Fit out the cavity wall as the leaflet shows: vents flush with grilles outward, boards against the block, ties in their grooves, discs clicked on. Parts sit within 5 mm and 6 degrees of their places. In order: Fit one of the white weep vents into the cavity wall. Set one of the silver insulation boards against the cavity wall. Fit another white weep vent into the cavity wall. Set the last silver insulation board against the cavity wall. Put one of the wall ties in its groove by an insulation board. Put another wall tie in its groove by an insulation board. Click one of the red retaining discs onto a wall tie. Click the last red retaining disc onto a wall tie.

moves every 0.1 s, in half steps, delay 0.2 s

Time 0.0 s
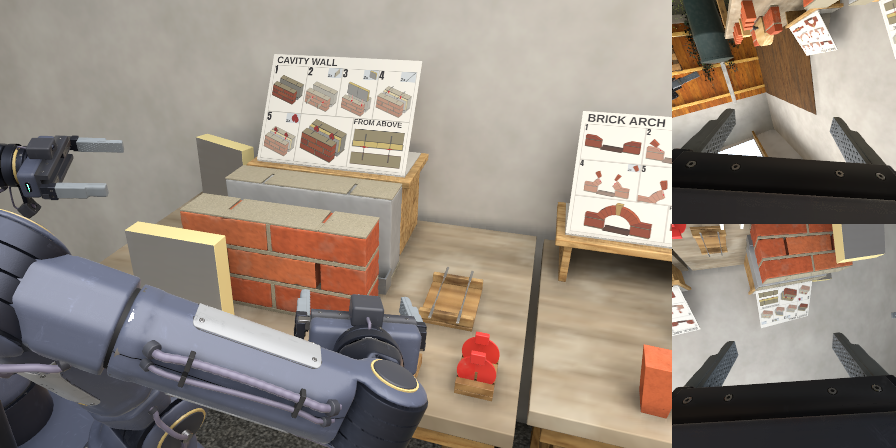C527 R504601396496519598401487499110e435558340 L409584472599507508494473596110e300562411

hold
R500496500 L500496500
R500486500e500486500 L500486500e500486500
R500470500e500470500 L499470501e500468500
R499456501e500456500 L499456501e500456500
R499448501e497454500 L499448501e499456499
R499446501e496456501 L500446500e499456499
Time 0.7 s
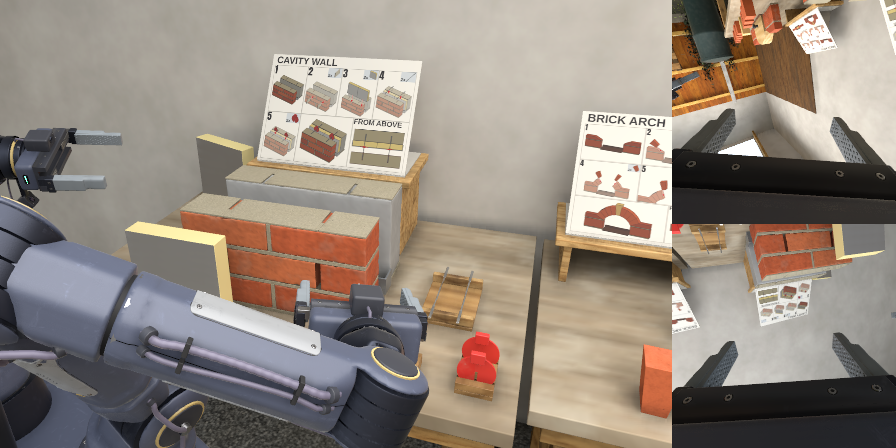C527 R504597396496519598401487499110e435555340 L409580472599507508494473596110e300559411

R500448500e499456501 L501448501e501456499
R501456501e500458500 L501456501e501458499
R501458501e500458500 L499460501e500458500
R500458500e501458499 L499460501e499458501
R500458500e500456500 L500458500e500458500
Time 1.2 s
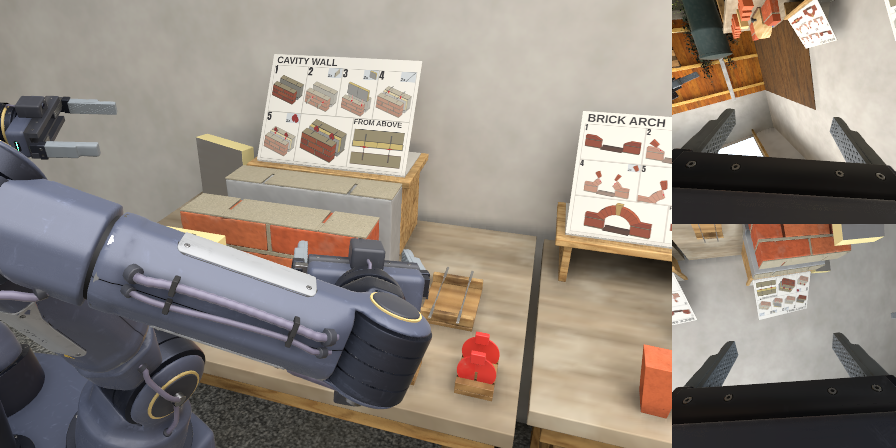C527 R504584396496519598401487499110e435543340 L409567472599507508494473596110e300547410

R500458500e500458500 L500458500e500458500
R499458501e500458500 L500458500e500458500
R499460501e500458500 L499460501e500458500
R500464500e503458500 L499464501e501456501
R501476501e507464499 L499476501e501460504
